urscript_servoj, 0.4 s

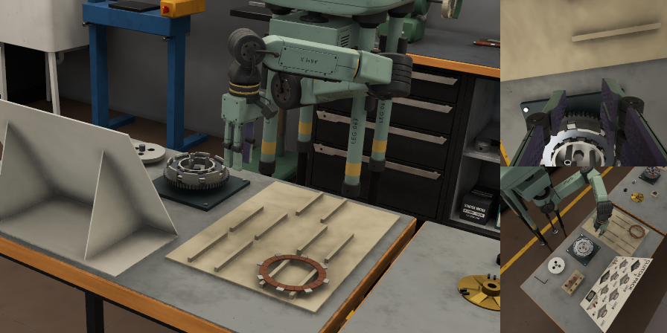R joints -69 108 73 108 67 100 -126, 654 83 114, -1 -1 -100, 99 -15 0, 36. Torso joints 603. Base. Camera 1826 771 655, -80 -45 -38, -51 86 5
servoj([-1.2057, 1.8807, 1.2724, 1.8910, 1.1681, 1.7401, -2.1911])
rq_move(178)
set_torso([0.603])
set_base([0.000, 0.000, 0.0000])

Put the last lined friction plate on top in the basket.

servoj([-1.1867, 1.8630, 1.3599, 1.5735, 1.2719, 1.7732, -1.9359])
